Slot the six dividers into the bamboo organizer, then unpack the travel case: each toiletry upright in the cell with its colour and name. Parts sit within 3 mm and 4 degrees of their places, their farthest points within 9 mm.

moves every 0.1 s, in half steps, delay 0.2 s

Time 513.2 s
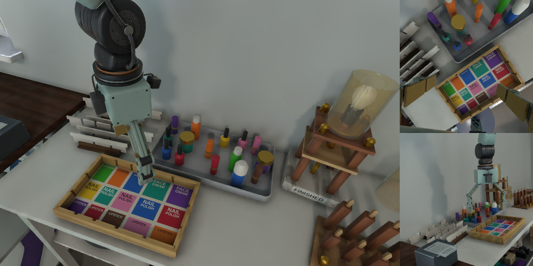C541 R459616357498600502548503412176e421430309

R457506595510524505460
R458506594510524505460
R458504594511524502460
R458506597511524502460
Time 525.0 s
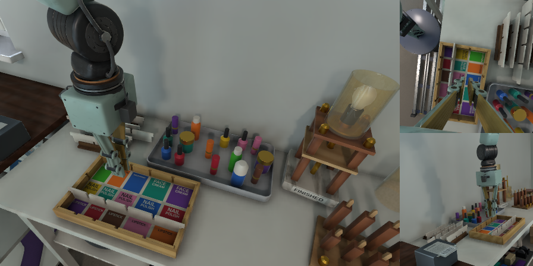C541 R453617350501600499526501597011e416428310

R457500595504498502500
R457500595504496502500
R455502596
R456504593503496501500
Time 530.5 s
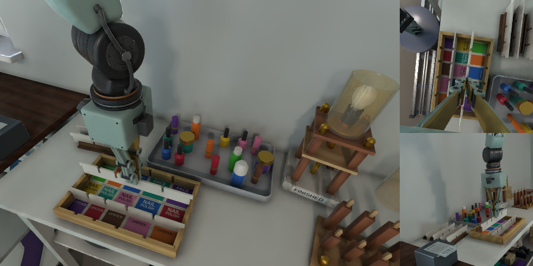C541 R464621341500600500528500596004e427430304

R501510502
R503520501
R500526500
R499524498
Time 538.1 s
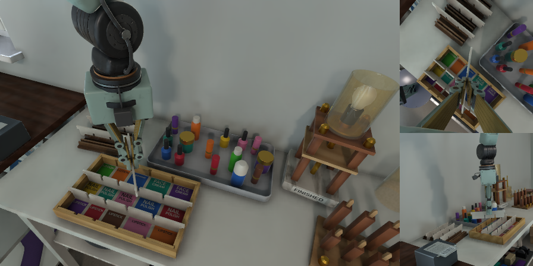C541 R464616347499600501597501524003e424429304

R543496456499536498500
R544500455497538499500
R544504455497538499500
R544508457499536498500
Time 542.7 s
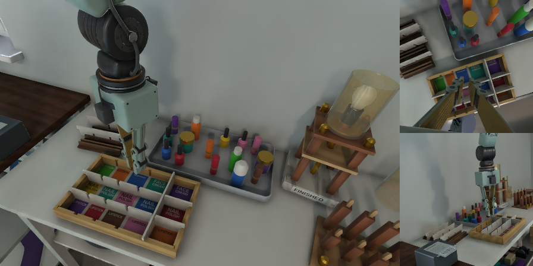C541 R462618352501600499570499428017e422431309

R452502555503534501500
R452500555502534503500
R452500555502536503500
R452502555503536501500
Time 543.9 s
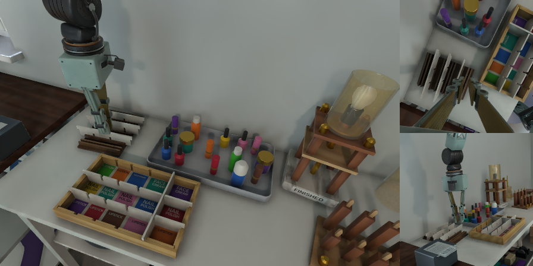C541 R430620388500600499495499400017e401437331

R474516529503518501500
R488512515
R498508504
hold
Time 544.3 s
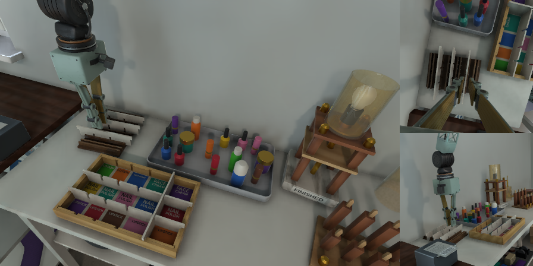C541 R424623395501600499480499402017e397440336

R500502500
hold
hold
R502518499
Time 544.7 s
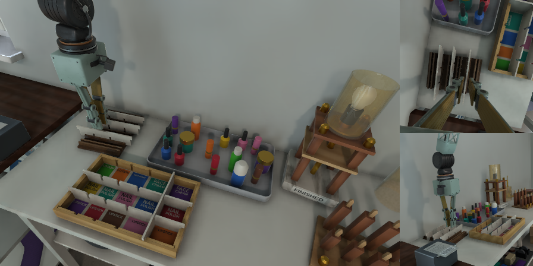C541 R424623395500600500480500402017e398440336

R502536499
R501546502
R500540500
R500528500
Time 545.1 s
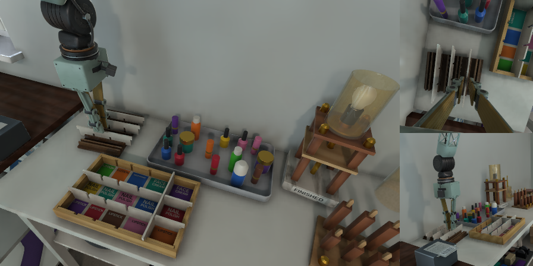C541 R425629395500600500480500402017e399444339

R500518500
hold
hold
hold
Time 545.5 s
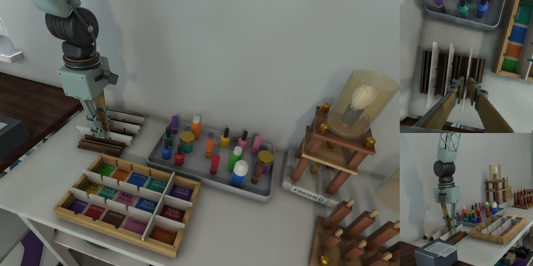C541 R425634395500600500480500402017e400447341

R500500500501502502483
hold
R500500500500500500500
hold
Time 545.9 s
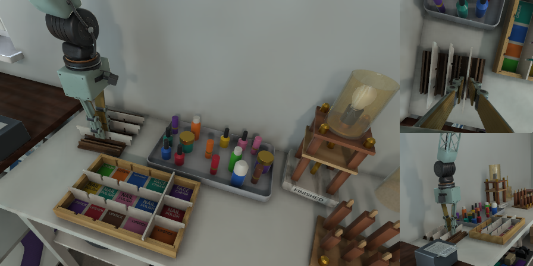C541 R425634395499600500479500402012e401447341

hold
hold
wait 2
R500476500
R504452495500496500500
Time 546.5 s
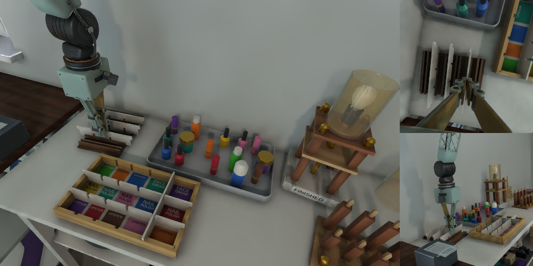C541 R424634395500600500480500402003e400447341

R514442477500484500500
R526452459500472500500
R533470448498466501500
R535484447498464501500
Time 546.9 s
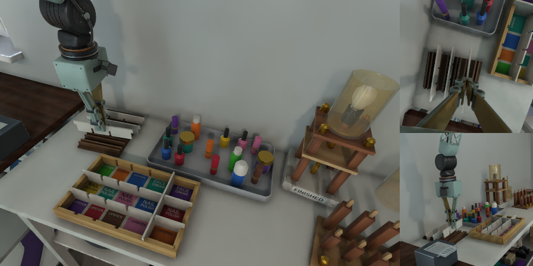C541 R427623390500600501491501400003e400438333

R536496448497464499500
R535494447499464498500
R535494447499462498500
R535494447497462499500
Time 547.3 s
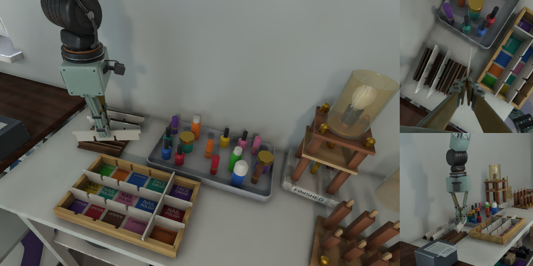C541 R435621379499600501519502402003e406434326

R535494447497464499500
R535494447496464498500
R535494447499464498500
R535496447499464498500
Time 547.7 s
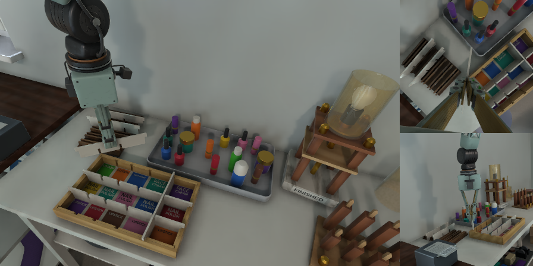C541 R443619367499600501546501411003e411431319

R536496446497462499500
R535494447497462499500
R535494447499464498500
R535494447498464497500
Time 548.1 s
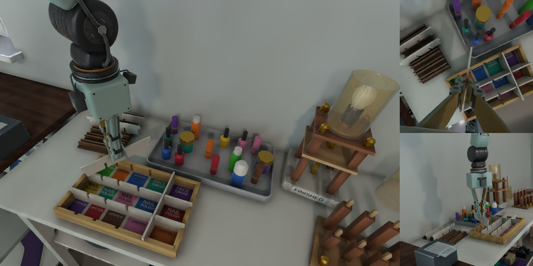C541 R450618357499600501567502426003e415430313

R535498447496464498500
R535500447497464499500
R535500447499462498500
R533502448499464498500
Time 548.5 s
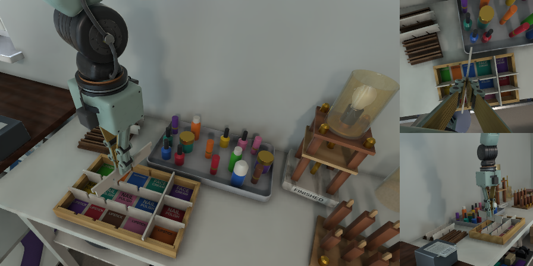C541 R458618344499600501587501451003e422428304

R526508459497472499500
R518512472497480499500
R510512486
R504508495
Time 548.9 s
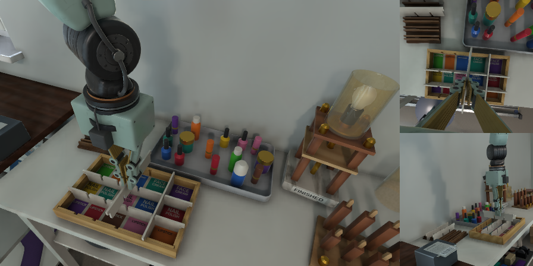C541 R464619334499600501596501471003e427428299

R500504500499500498500
hold
hold
hold
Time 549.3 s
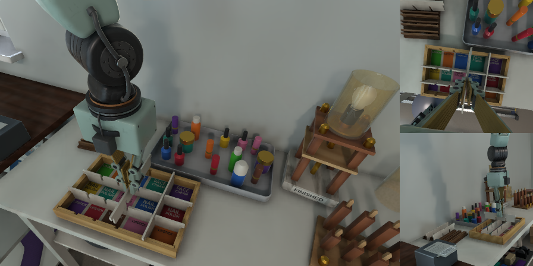C541 R464620334500600500596500472003e428429300

R500510500
R500520500
R500526500
R500524500
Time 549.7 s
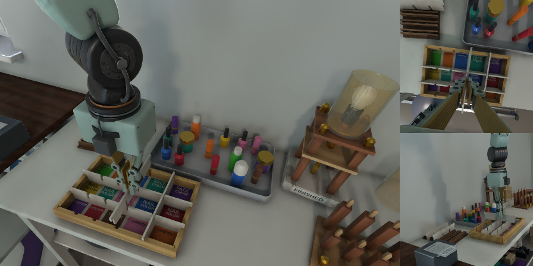C541 R464622334500600500596500472003e429430301

R500526500
R498528501
R500530500
R500528500
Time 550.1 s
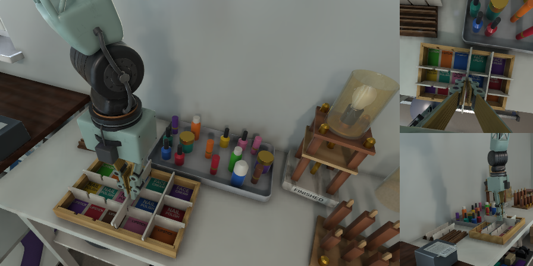C541 R464628334500600500596500472003e432434304

R500524500
R500518500
R500512500
R500510500
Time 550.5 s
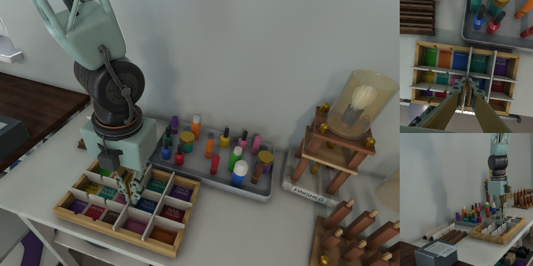C541 R464632334500600500596500472003e435437306

hold
hold
R500504500500500500511
R500500500
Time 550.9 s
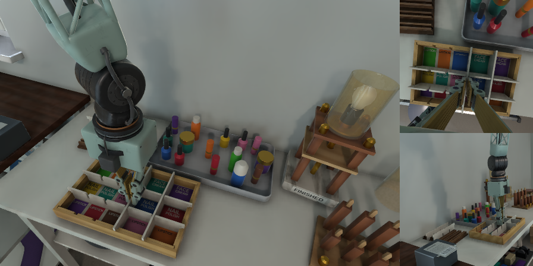C541 R464633334500600500596500472003e435437306

hold
hold
hold
hold
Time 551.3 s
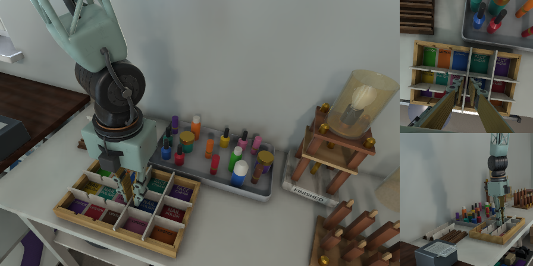C541 R464633334500600500596500472017e435437306

hold
R500476500
R498452504500498500500
R492434517500488500500
R486436533500478500500
R478454547500470500500
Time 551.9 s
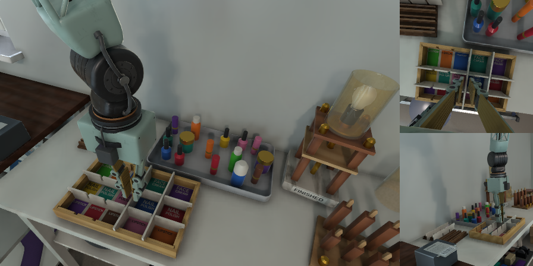C541 R464624335500600500597500476017e429431303

R475480554500466500500
R475500557498466501500
R474502555501464502500
R475502557501464502500
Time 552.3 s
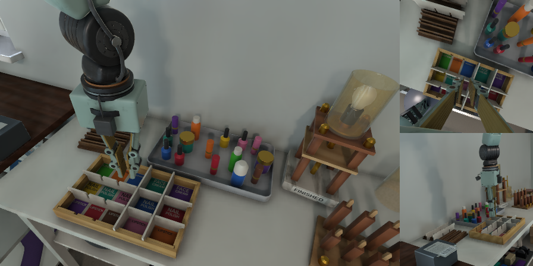C541 R459618346500600500600500500017e421429306

R477500556501464502500
R475500557503464501500
R475500557503466501500
R474502555503466501500
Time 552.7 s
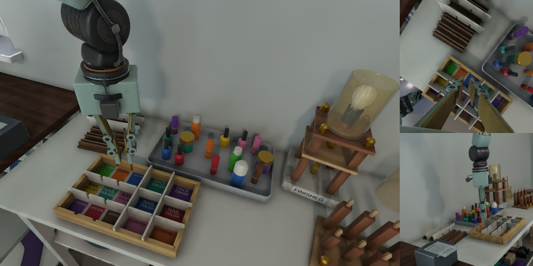C541 R453618359500600499596500527017e417431313

R477502556503464501500
R477500556503464501500
R475500557501466502500
R474500555501466502500
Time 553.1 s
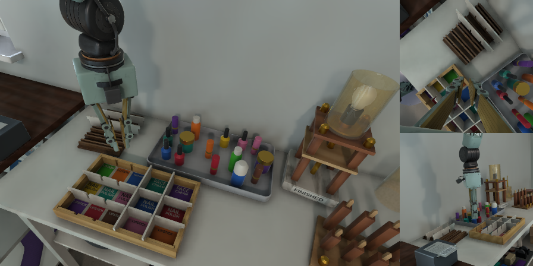C541 R448618371500600500585500552017e412433320

R475502557503464501500
R475502557503464501500
R477502556502466499500
R475500554503466501500
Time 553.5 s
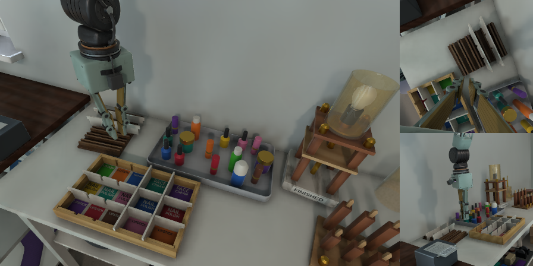C541 R442618384500600499568501573017e408436327

R474500555503466501500
R475500557503464501500
R475502557503464501500
R477504556503466501500
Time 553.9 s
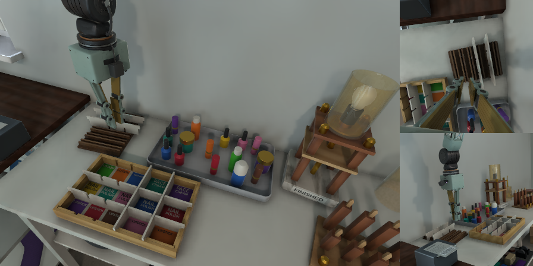C541 R437618396500600499546501589017e404440333

R477508553503468501500
R481516541503474501500
R487520528503482501500
R494516513
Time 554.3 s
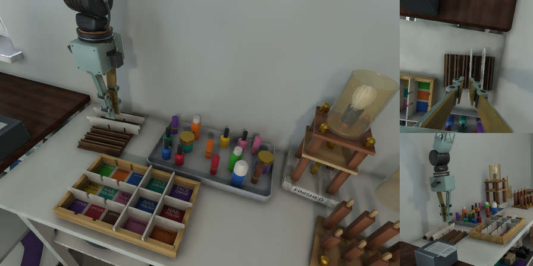C541 R432620407500600499523501597017e401445339

R500510504502498499500
R500504500
hold
R500500500
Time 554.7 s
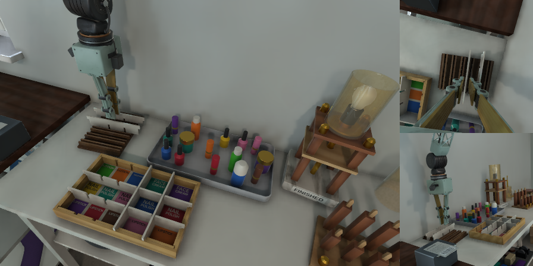C541 R431623409500600500519500598017e400446341

hold
R500504500
R502518499
R502536499
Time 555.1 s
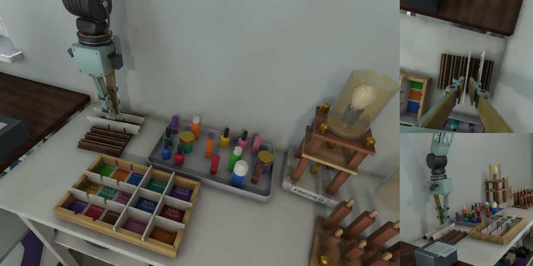C541 R431623409500600500519500598017e400446341

R500546500501500502500
R500542500
R500530500
R500516500
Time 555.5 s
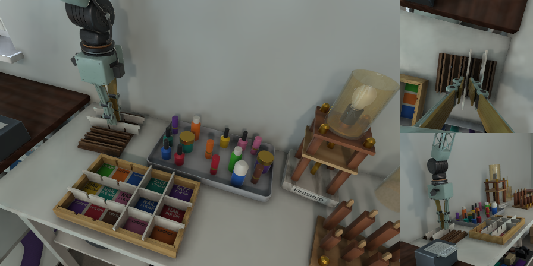C541 R431632409500600500519500598017e403452345

R500506500
hold
hold
R500498500500500500483
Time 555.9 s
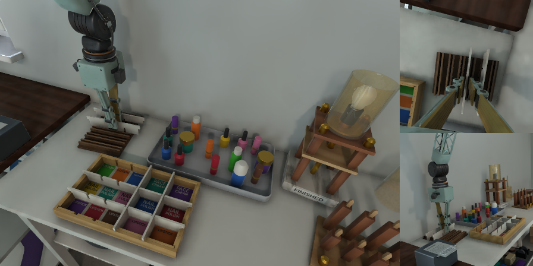C541 R431634409500600501519500598017e403453346

hold
hold
hold
hold
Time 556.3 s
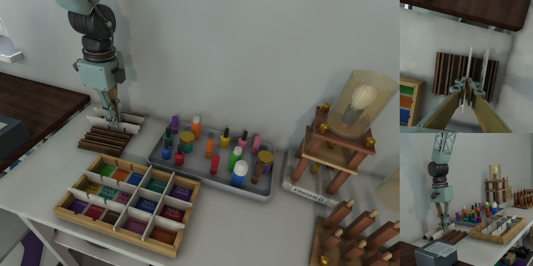C541 R431634409500600501519500598004e403453346

hold
R501476497
R501452494500504500500
R505442475500516500500
R512454456498530501500
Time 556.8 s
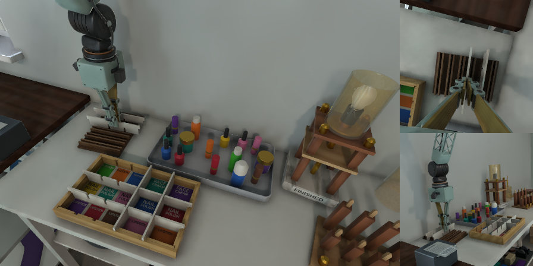C541 R431631409500600501520499598003e402450343

R515470445498536501500
R513484444498536501500
R515494445496536500500
R516496444496538500500
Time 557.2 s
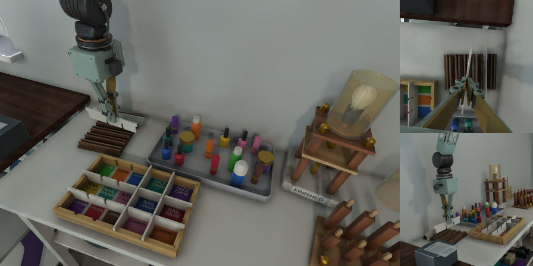C541 R434622399500600502541498591003e403441334

R515496445498538501500
R513494444498538501500
R513494444497538499500
R515494445497536499500
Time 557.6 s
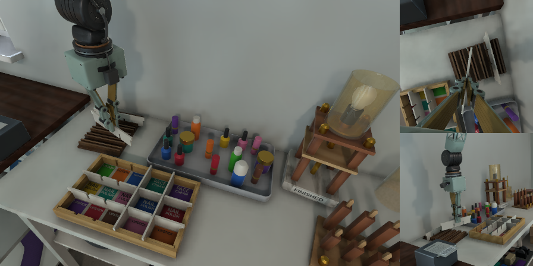C541 R437621387500600502565499576003e406437328

R516494444497536499500
R516496444498538501500
R513496444498538501500
R513494444497536499500
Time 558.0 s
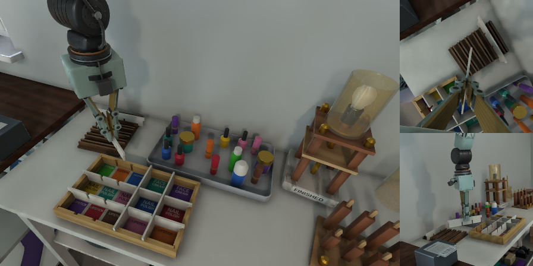C541 R440619375500600501584499554003e409433322

R515494445497536499500
R515496445497538502500
R513496444498538501500
R515496445497536499500
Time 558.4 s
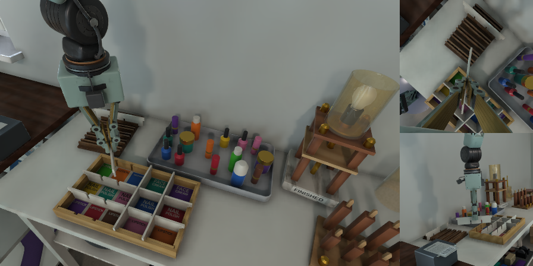C541 R444618362500600501596500528003e412429315

R513496444497536499500
R515500445497538499500
R513502444498538501500
R515502445498536501500
